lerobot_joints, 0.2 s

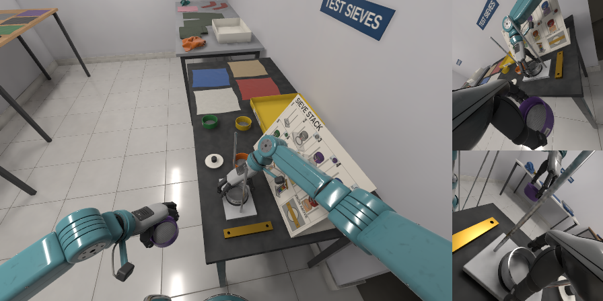R joints 48 8 -48 51 72 -72 -79, 477 -40 830, 0 0 -100, -18 98 0, 96, tips 15 -12 123, 21 106 124, 4 106 125. L joints -2 48 -31 135 25 -64 18, 314 176 903, 0 0 -100, -82 57 0, 73, tips 15 -3 124, 21 -91 126, 4 -91 125. Torso joints 393. Base. Head 0 48. Camera 120 0 1448, 67 0 -74, 0 -100 0
{"right_j1.pos": 47.5, "right_j2.pos": 7.6, "right_j3.pos": -47.7, "right_j4.pos": 51.3, "right_j5.pos": 72.0, "right_j6.pos": -72.2, "right_j7.pos": -79.5, "right_grip.pos": 100, "right_thumb_x.pos": 15.3, "right_thumb_y.pos": -12.1, "right_thumb_z.pos": 123.1, "right_index_x.pos": 21.5, "right_index_y.pos": 105.7, "right_index_z.pos": 124.3, "right_middle_x.pos": 4.4, "right_middle_y.pos": 105.9, "right_middle_z.pos": 125.2, "left_j1.pos": -1.6, "left_j2.pos": 47.8, "left_j3.pos": -30.8, "left_j4.pos": 135.5, "left_j5.pos": 25.4, "left_j6.pos": -63.6, "left_j7.pos": 18.1, "left_grip.pos": 76, "left_thumb_x.pos": 15.4, "left_thumb_y.pos": -3.1, "left_thumb_z.pos": 124.4, "left_index_x.pos": 21.0, "left_index_y.pos": -90.9, "left_index_z.pos": 125.7, "left_middle_x.pos": 4.4, "left_middle_y.pos": -91.1, "left_middle_z.pos": 125.2, "t1.pos": 393.3, "forward.pos": 0.0, "left.pos": 0.0, "turn_left.pos": 0.0, "pan.pos": 0.0, "tilt.pos": 48.1}

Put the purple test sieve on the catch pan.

{"right_j1.pos": 47.5, "right_j2.pos": 7.6, "right_j3.pos": -47.7, "right_j4.pos": 51.2, "right_j5.pos": 72.0, "right_j6.pos": -72.2, "right_j7.pos": -79.5, "right_grip.pos": 100, "right_thumb_x.pos": 15.4, "right_thumb_y.pos": -12.4, "right_thumb_z.pos": 123.1, "right_index_x.pos": 21.4, "right_index_y.pos": 105.9, "right_index_z.pos": 124.3, "right_middle_x.pos": 4.5, "right_middle_y.pos": 106.1, "right_middle_z.pos": 125.1, "left_j1.pos": -1.6, "left_j2.pos": 47.8, "left_j3.pos": -30.7, "left_j4.pos": 135.5, "left_j5.pos": 25.5, "left_j6.pos": -63.6, "left_j7.pos": 18.1, "left_grip.pos": 60, "left_thumb_x.pos": 16.2, "left_thumb_y.pos": -22.7, "left_thumb_z.pos": 124.4, "left_index_x.pos": 20.2, "left_index_y.pos": -78.1, "left_index_z.pos": 125.9, "left_middle_x.pos": 5.0, "left_middle_y.pos": -84.3, "left_middle_z.pos": 125.3, "t1.pos": 393.3, "forward.pos": 0.0, "left.pos": 0.2, "turn_left.pos": 0.0, "pan.pos": 0.0, "tilt.pos": 48.1}
